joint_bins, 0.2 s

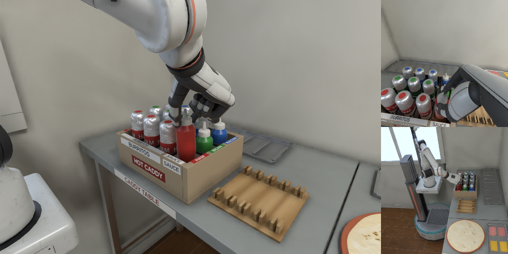R joints 52 -6 122 32 73 -77, 459 -182 1089, 9 49 -86, 99 -17 0, 15, tips 21 40 176, 22 90 178, 10 64 89, -14 60 80, -31 60 72. Torso joints 502. Base. Camera 96 -541 1263, 67 64 -36, 69 -73 -1

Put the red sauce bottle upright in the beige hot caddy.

128 136 137 140 116 116 0 128 128 128 128 128 128 128 128 128 128 128 128 128 128 128 128 128 128 128
